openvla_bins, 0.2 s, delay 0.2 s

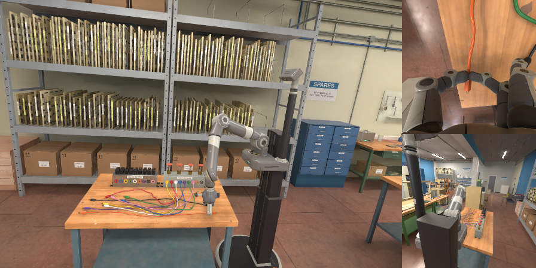R 54 535 1516, -3 96 29, 0 -29 96, 0, tips 0 -13 159, 30 103 173, 0 9 161, -30 99 174. Base. Camera 925, 8 -97 -24

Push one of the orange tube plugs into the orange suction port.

128 128 128 128 128 128 0 128 128 128 128 128 128 128 128 128 128 128 128 128 128 128
